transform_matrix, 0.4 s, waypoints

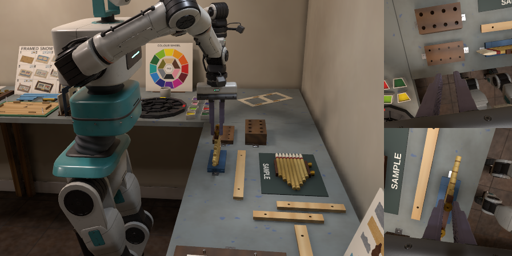R 409 4 137, 0 0 -100, -100 -4 0, 17. L 408 269 249, 0 0 -100, -4 -100 0, 24. Base. Camera 447 -1201 628, -9 92 -37, 100 9 -3
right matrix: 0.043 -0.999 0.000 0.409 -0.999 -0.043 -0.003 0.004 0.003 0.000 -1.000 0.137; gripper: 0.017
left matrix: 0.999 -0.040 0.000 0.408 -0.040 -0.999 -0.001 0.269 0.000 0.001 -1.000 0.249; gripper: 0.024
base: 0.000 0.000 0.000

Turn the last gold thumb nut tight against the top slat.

right matrix: 0.034 -0.999 0.000 0.409 -0.999 -0.034 -0.003 0.004 0.003 0.000 -1.000 0.138; gripper: 0.032
left matrix: 0.999 -0.040 0.001 0.408 -0.040 -0.999 -0.001 0.269 0.001 0.001 -1.000 0.249
